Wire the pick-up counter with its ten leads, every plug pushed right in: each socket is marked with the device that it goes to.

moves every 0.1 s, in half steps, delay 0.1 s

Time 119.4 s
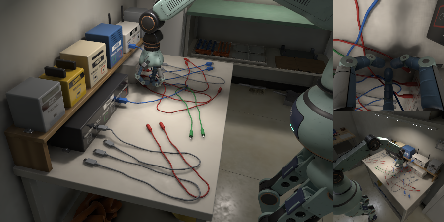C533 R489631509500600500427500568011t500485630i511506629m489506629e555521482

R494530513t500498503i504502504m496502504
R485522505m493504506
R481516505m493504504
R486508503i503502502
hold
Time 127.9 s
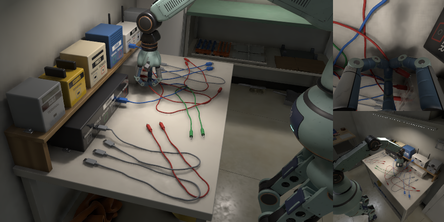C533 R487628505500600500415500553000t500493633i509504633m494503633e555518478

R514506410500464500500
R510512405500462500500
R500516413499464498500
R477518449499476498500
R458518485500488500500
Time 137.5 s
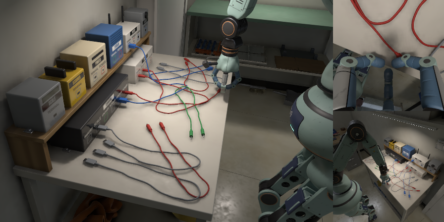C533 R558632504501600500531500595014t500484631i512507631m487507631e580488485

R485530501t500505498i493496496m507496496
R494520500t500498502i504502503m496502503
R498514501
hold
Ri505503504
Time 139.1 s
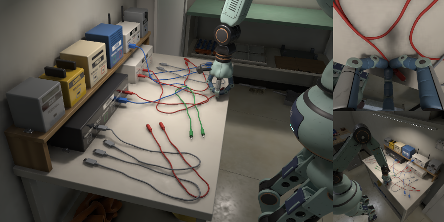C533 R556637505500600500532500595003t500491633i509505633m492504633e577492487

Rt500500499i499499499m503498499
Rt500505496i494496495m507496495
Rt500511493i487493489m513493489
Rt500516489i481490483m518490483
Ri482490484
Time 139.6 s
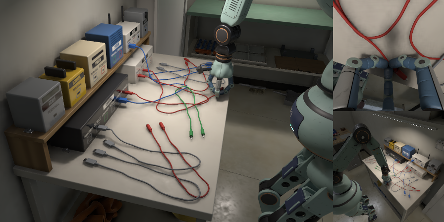C533 R556637505500600500532500595001t500491633i508505633m493504633e577492487

hold
hold
hold
hold
R500500500
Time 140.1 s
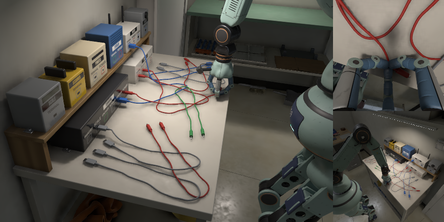C533 R556637504500600500532500595000t500492633i508504632m493503632e577492487

R500496500
R499488498
R500478494
R498464490
R497460491
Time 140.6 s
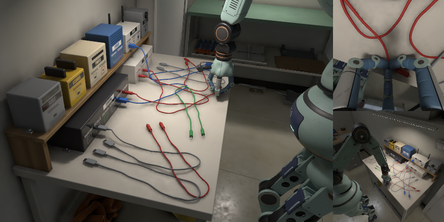C533 R556633504500600500532500595000t500492633i508504632m493503632e579488484

R498474494
hold
hold
hold
hold
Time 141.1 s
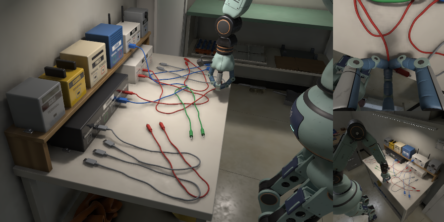C533 R555629503500600500532500595000t500492633i508504632m493503632e581486482

R500486500t500516487i480489481m521489481
R496472501500498500500t500522479i473485469m528485468
R479456501501486502500t500523478i472484467m528484466
R458450501501470502500i472484466
R428456501501448502500t500523478m528484466
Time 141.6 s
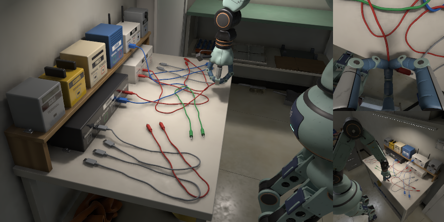C533 R551620503499600500522500598000t500493633i507504632m494504632e585481479

R406466500501432502500
R397472499501426502500
R394474500501424502500
R394474500501424502500
R396474500501424504500
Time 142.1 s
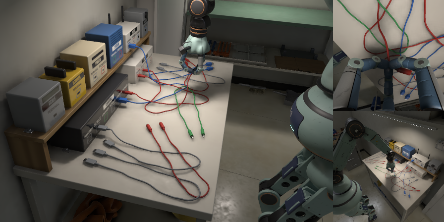C533 R523612503498600500454499589000t500493633i507505632m494504632e577486476

R396474500501424504500
R394474500503424503500
R397476499505426502500
R400478500503430503500
R407484506503448503500
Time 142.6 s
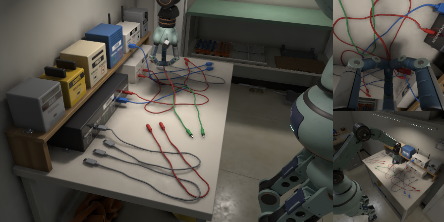C533 R495605503496600501408496539000t500493633i507505632m494504632e566497475

R412490511503464503500
R424498513501482502500
R437504514
R454504513501500502500t500521480i474484471m526485470
R469502509
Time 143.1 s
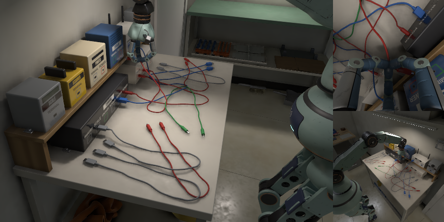C533 R476604507496600501403495522000t500493633i507505632m494504632e556514477

R485500505t500518484i477486477m523487476
Rt500515488i481488483m519489482
R500500500t500512491i484490487m516491487
hold
Rm516491486
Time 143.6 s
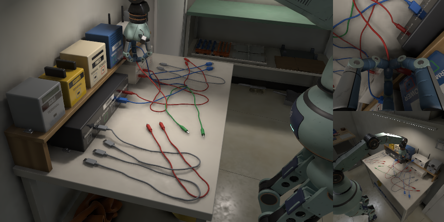C533 R474604507495600501403495522000t500493634i507504633m493503633e555517477

Rt500513490
hold
hold
R498496507500504500500
R497492516500512500500
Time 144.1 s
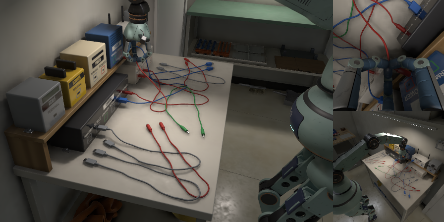C533 R474604508495600501403495524000t500493634i507504633m493503633e555517478

R499492520501516502500
R499492520501516502500
R498494513500510500500
R499498504
hold
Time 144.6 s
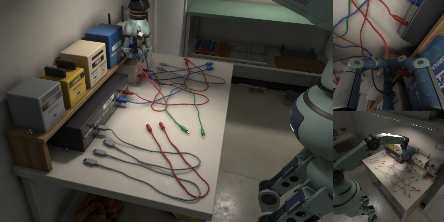C533 R474602512495600502406494534000t500493634i507505633m493502633e555518479

hold
hold
Rt500513489
R498504501500496500500
R496510506500490500500
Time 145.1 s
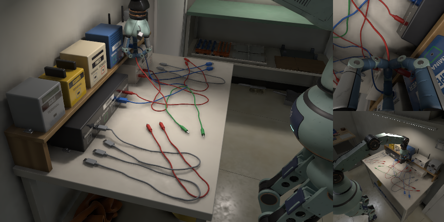C533 R474602512494600502406494532000t500493634i507505633m494502633e555518479

R495512508500490500500
R492508507
R494506506
R496506506
R496504506
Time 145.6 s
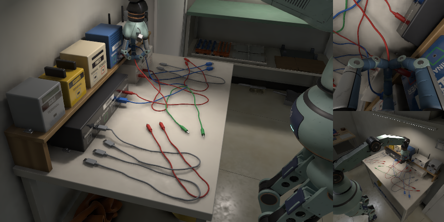C533 R472605514495600502404494528000t500493634i507505633m494502633e554523481

R496504506
R497504503
hold
hold
Rt500516487i481489482m519490482
Rt500518485i478487479m522489479
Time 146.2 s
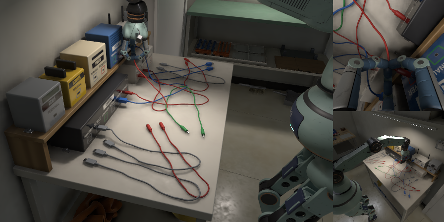C533 R472605514494600502404494528000t500493634i507504633m494502633e554524481

R498498501t500520482i476486475m524488475
R497496499501502502500t500522479i474485471m526487471
R497494499501504504500t500524476i472484466m528486466
R497492497501504504500t500525475i471483465m529485465
R497490497501504504500
R495490498502504506500
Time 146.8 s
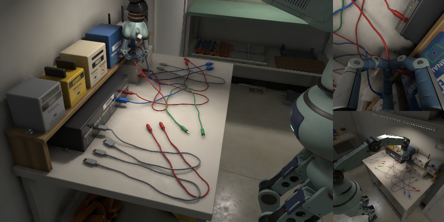C533 R472604514492600503405492531000t500493634i507504633m493502632e554521480

R495492498500504506500
R491494499
R488496502
R486500503
R484500504
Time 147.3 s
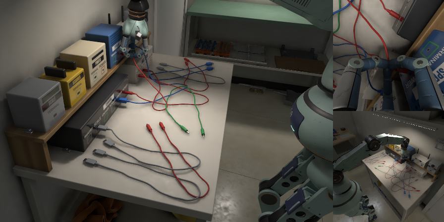C533 R470602514490599503406489533000t500493634i507504633m493501632e555520480

R482502502
R482502502
R481502505i471484464m530486465
R482504504
R485506501t500526474
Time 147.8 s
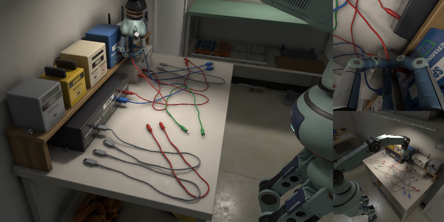C533 R468603514490599503406489533000t500492635i507502633m493500632e553524481

R485502501
R485496501
R489492500
R494494502
R501498502i471485463m530487464
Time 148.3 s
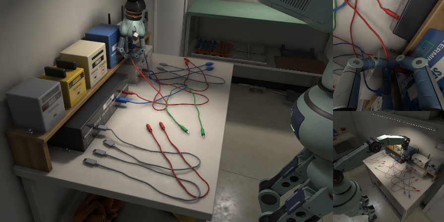C533 R468602514490599503406489533000t500491635i507502633m493500633e554523480

R504500501
R504500499
R502498499
Rm530486464
hold
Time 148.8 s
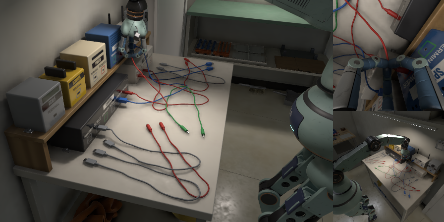C533 R469603514489599503406489533000t500492635i507503633m493501633e554521480

hold
R500500500t500525475i472485465m529487466
Rt500514485i482490480m518493481
Rt500498494i499501494m500503495
Rt500489498i509506499m491509500
Rt500488499i510507500m489510501
Ri510507502m489510503
Rt500497500i505503501m495504501
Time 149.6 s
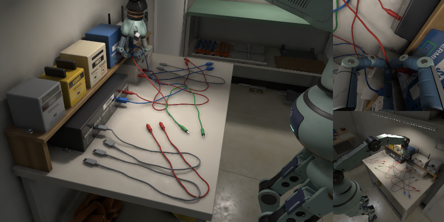C533 R469602514489599503406489533019t500482632i514508632m485508632e554521480

Ri501501500m499500500
Rt500501500m501499500
hold
Ri499499500m501499500
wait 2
R504492499
R510486498
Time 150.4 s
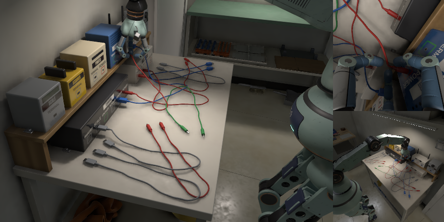C533 R470602514489599503406489533022t500481632i516509632m483509632e555520480

R525480493
R545478488
R569478484
R582486485
R579498501501502497500
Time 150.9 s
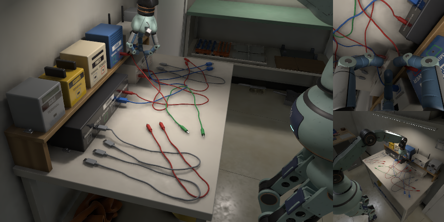C533 R484597510489599503406488533022t500481632i516509632m483509632e564501477

R567510527501504496500
R553526564498506494500
R538538593497508492500
R533544607497510492500
R530544611498510494500
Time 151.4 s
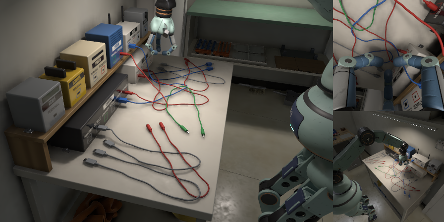C533 R498605528494600503408493539022t500481632i516509632m483509632e568503487

R531544610498510494500
R531546610500510494500
R529546609498510494500
R528548605499508496500
R524554585499506498500
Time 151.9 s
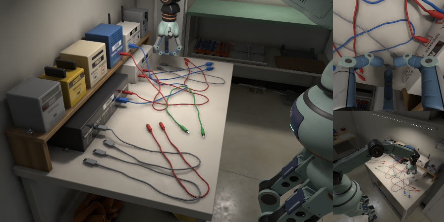C533 R506617558499600500412499547022t500481632i516509632m483509632e568523504

R516554556499504498500
R508546529
R502530510502502499500
R500514500
R499506498
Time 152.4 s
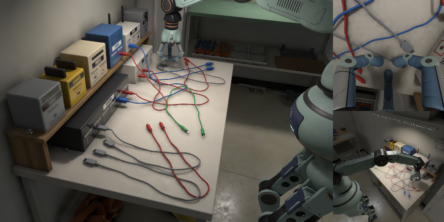C533 R509627566500600500413500549022t500481632i516509632m483509632e568535510

hold
hold
R502502495500482500500t500504500i496498500m504498500
R505506490500464500500
R507512485500448500500t500504500i496498500m504498500
R508518482500442500500t500504500i496498500m504498500
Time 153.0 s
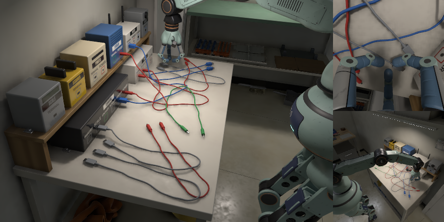C533 R509628564500600500405500533015t500484632i513508632m486508632e568533509

R506522487500456500500t500504500i496498500m504498500
R504524494500478500500t500504500i496498500m504498500
R503526497t500504500i496497500m504498500
R505524496t500504500i496497500m504498500
R512516487t500504500i496497500m504497500
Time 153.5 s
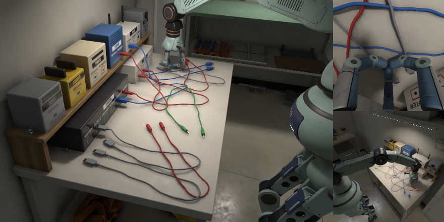C533 R511635562500600500400500506003t500490632i508505633m491505633e567533508

R520506480t500505500i496498500m504497500
R525500476t500505500i495497500m505497500
R528500477t500506499i494497499m506497499
R523502481t500507498i494496498m507496498
R516504486t500505496i494496495m506496495
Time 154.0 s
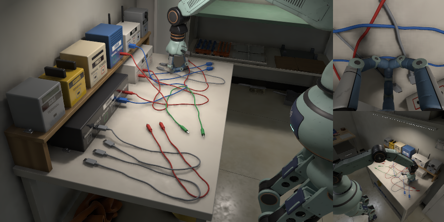C533 R517636556500600500400500506000t500493635i506504635m493504635e569524506

R510504492t500513490i483490485m517490485
Rt500521481i474484470m526485470
Rt500526474i469482458m532482458
R500502500t500525475i470482460m531482460
R500500500t500524476i471482461m530482461
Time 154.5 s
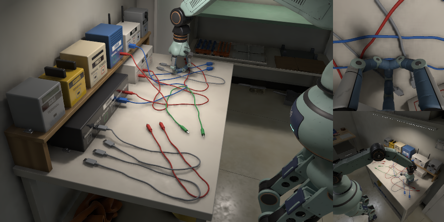C533 R518636555500600500400500506000t500496633i505504634m495504634e569523506

R500492500t500516483i478486473m523486473
R497482503500502500500t500499494i496496490m505496490
R489472510500516500500t500487499i510504498m491505498
R480468520500532500500t500487501i512506500m489507500
R468472535500550500500
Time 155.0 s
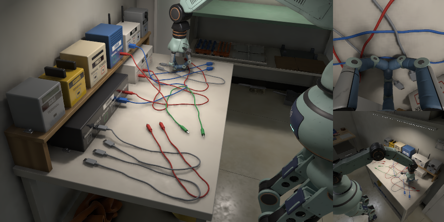C533 R516631557500600500402500518010t500486631i511506631m489506631e569523506

R462480542500560500500
R467488533500550500500
R478492523500534500500
R491496510501516502500
R497498503
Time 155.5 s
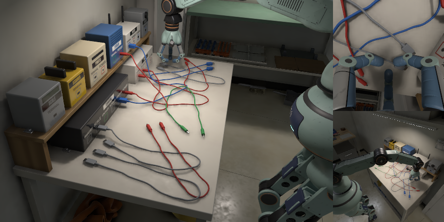C533 R509627565500600500416500553022t500481633i517509633m483510633e568533509

hold
hold
R494508489500496500500t500501500i499500500m501499500
R489516476500492500500t500506497i494497496m506496496
R484524463500488500500t500503500i497499500m503498500
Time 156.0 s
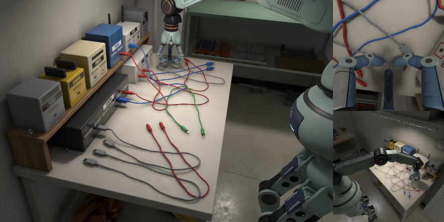C533 R508629562500600500414500551019t500483633i515509632m485509632e567533508

R481530460500488500500t500506496i492495495m508495495
R485532469500492500500t500499500i501501501m499501501
R493530486500496500500t500499501i501501502m498501502
R498524494500498500500m497502503
R499516498i502501502
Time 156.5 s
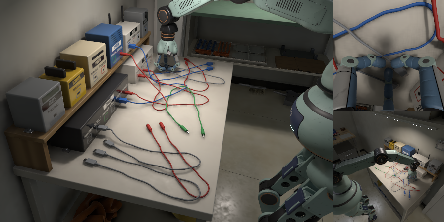C533 R505636556500600500411500545013t500485632i512506630m487508632e564535505

R500512500i503502503
hold
hold
Rt500504501i497498501m504498501
hold
Rt500504501i496498501
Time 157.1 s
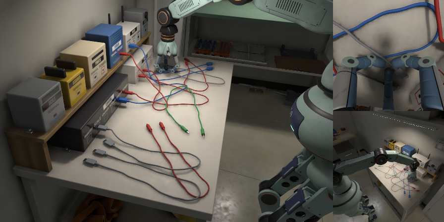C533 R505637556500600500411500545010t500487632i512507632m489506632e564536505

Rt500504500i496498500m504498500
Rt500499500i496497500m504498500
Rt500499500i496497500m504498500
Ri496497500m500501500
Rt500503498i496498497m504499497
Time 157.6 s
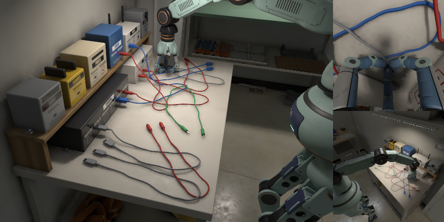C533 R504636556500600500411500545006t500487633i509505633m492503633e564536505

Rt500509495i490495492m511495492
Rt500513491i484491486m517492486
Rt500513492i484491486m517491486
R502506499
hold
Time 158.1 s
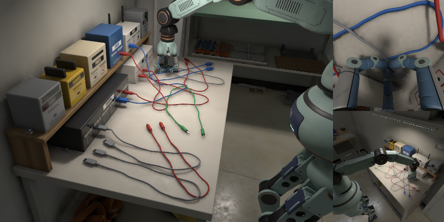C533 R505637556500600500411500545001t500492630i509504631m493502631e564536505

Ri483491486m517492486
hold
R502502499
R502496499
R506488498
R508474497t500509494i485492488m515493488
R509458497t500505497i489495493m510496493
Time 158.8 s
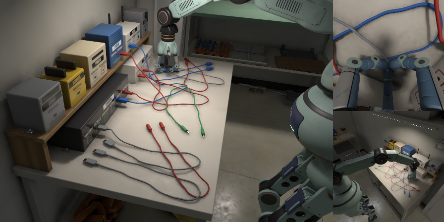C533 R506635556500600500411500545000t500492630i508504631m493502631e565533505

R508462497t500503498i492496495m508497495
R504482499t500504498
Ri491496494
Rm509497494
hold
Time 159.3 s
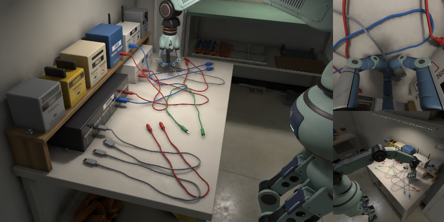C533 R507629555500600500411500545001t500492631i509504632m493502632e566528504

hold
R503496490500498500500t500508494i486493489m514494489
R507490478500496500500t500510493i484492487m516493487
R510478458499494503500
R517468436498492505500
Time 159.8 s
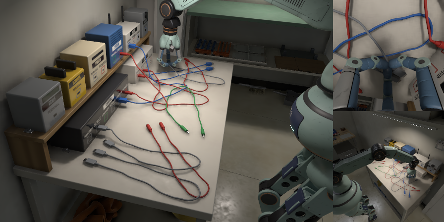C533 R508628552500600500410500544000t500492631i508504632m493502632e566522502

R522460420498490505500
R524460415498488505500t500511492i482490485m518492485
R518466410498488505500t500510493i483491486m517492486
R512476410498488505500t500512491i481490483m519491483
R503486408498488505500t500511492i482491485m517492485
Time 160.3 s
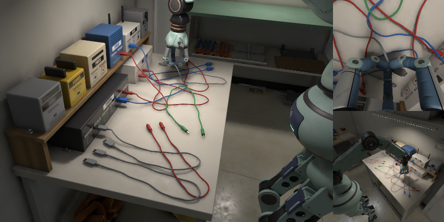C533 R512618529494600498406495534000t500492631i508504632m493502632e571500489

R497494403498488505500t500509493i484492487m516493487
R494498402497488503500
R493500405497488503500
R492500403498488505500
R490500402498488505500
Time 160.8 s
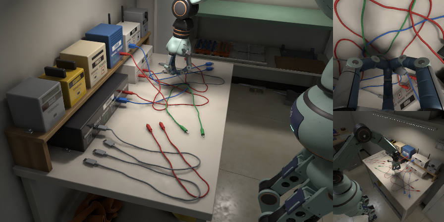C533 R511617503490599496403491523000t500492631i508504632m493502632e571492477

R482504402498488505500
R470510405498488507500
R456518409496486508500
R448524410496484508500t500510493i484491487m516492486
R443526412498484507500i483491486
